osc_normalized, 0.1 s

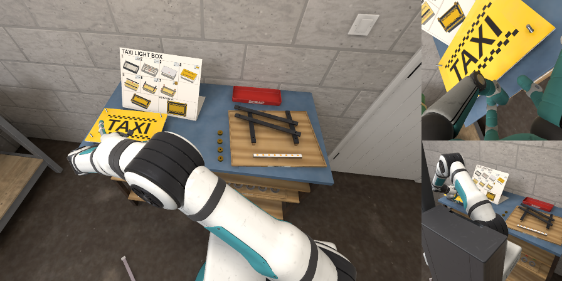R 472 611 123, 79 0 -62, -60 24 -76, 64, tips 0 23 115, 112 -36 129, 29 40 146, -29 39 146, -112 -36 129. Base. Head 8 53. Camera 14 201 796, 59 8 -80, 14 -99 0

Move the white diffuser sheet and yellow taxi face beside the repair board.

[-0.005, 0.099, -0.069, -0.073, -0.055, 0.053, 0.19, 0.000, 0.000, 0.000, 0.000, 0.000, 0.000, 0.000, 0.000, 0.000, 0.000, 0.000, 0.000, 0.000, 0.000, 0.000, 0.000, 0.000, 0.000, 0.000, 0.000]
